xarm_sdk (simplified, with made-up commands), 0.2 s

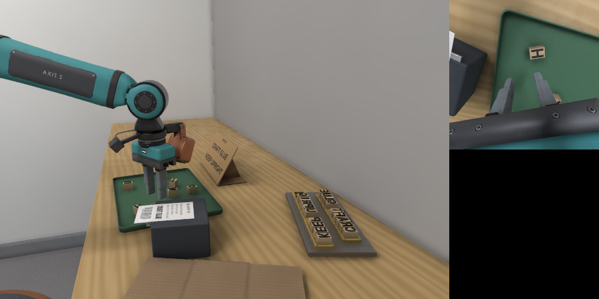R 549 -201 884, 0 0 -100, -37 93 0, 35. Base. Camera 376 -931 1191, 43 86 -27, 89 -45 -2
arm.set_servo_cartesian([548.7, -201.4, 884.1, -179.8, 0.1, -158.4])
arm.set_gripper_position(270)
base.move(0.0, 0.0, 0.0)

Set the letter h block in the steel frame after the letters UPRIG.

arm.set_servo_cartesian([510.4, -185.6, 871.3, -179.8, 0.1, -162.9])
base.move(0.1, 0.0, 0.0)
